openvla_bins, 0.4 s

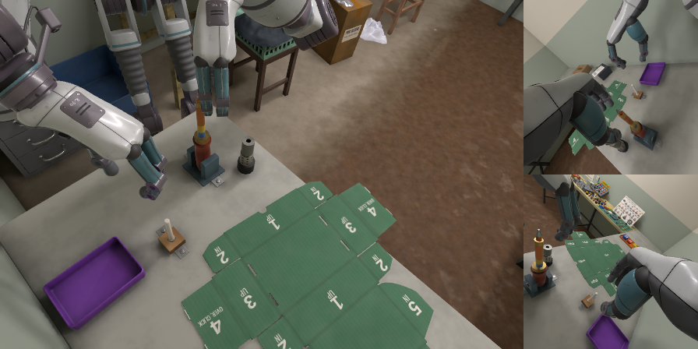R -206 -1 529, -6 57 82, 94 32 -15, 50, tips 21 23 153, 30 93 155, 6 93 154. L -93 -152 627, -10 59 80, -12 -81 58, 56, tips 21 -19 153, 30 -96 155, 5 -96 154. Base. Camera 1491, 11 -55 -83

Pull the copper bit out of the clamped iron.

128 128 128 128 128 128 107 128 128 128 128 128 128 128 128 128 120 133 134 128 128 128 101 129 122 128 128 133 128 128 132 128 128 128 128
